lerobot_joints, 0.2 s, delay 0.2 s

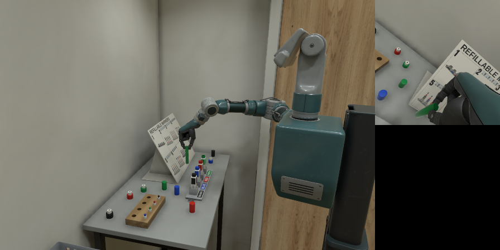R joints 89 66 -85 109 72 -62 32, 563 -227 196, -1 0 -100, 97 25 -1, 3, tips 16 34 124, 16 58 126, 6 45 63, -10 43 56, -22 42 50. Torso joints 674. Base. Camera 1 799 617, 46 -85 -26, -88 -48 1
{"j1.pos": 88.9, "j2.pos": 65.8, "j3.pos": -85.3, "j4.pos": 108.6, "j5.pos": 72.1, "j6.pos": -61.9, "j7.pos": 32.3, "grip.pos": 3, "thumb_x.pos": 15.8, "thumb_y.pos": 33.6, "thumb_z.pos": 124.3, "index_x.pos": 15.7, "index_y.pos": 58.0, "index_z.pos": 125.7, "middle_x.pos": 6.3, "middle_y.pos": 44.8, "middle_z.pos": 63.3, "ring_x.pos": -9.9, "ring_y.pos": 43.2, "ring_z.pos": 55.6, "little_x.pos": -21.9, "little_y.pos": 41.8, "little_z.pos": 50.4, "t1.pos": 673.6, "forward.pos": 0.0, "left.pos": 0.0, "turn_left.pos": 0.0}

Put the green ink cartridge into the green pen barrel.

{"j1.pos": 88.1, "j2.pos": 76.3, "j3.pos": -82.6, "j4.pos": 104.4, "j5.pos": 81.7, "j6.pos": -60.2, "j7.pos": 15.5, "grip.pos": 0, "thumb_x.pos": 18.0, "thumb_y.pos": 48.8, "thumb_z.pos": 119.3, "index_x.pos": 18.7, "index_y.pos": 43.2, "index_z.pos": 120.8, "middle_x.pos": 6.3, "middle_y.pos": 44.7, "middle_z.pos": 63.1, "ring_x.pos": -10.0, "ring_y.pos": 43.5, "ring_z.pos": 55.5, "little_x.pos": -21.5, "little_y.pos": 41.8, "little_z.pos": 50.3, "t1.pos": 678.5, "forward.pos": 0.0, "left.pos": -0.1, "turn_left.pos": 0.0}
